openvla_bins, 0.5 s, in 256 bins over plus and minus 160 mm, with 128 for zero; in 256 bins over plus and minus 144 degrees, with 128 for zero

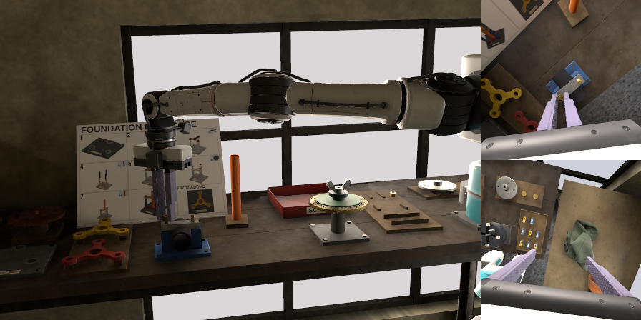R 1001 -186 1323, 3 97 23, 97 -8 22, 128. L -173 129 1136, 3 97 23, 92 7 -40, 16. Base. Camera 471, -3 -97 -22

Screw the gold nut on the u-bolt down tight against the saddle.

128 128 128 128 128 128 255 128 128 128 130 183 141 0 128 128 128
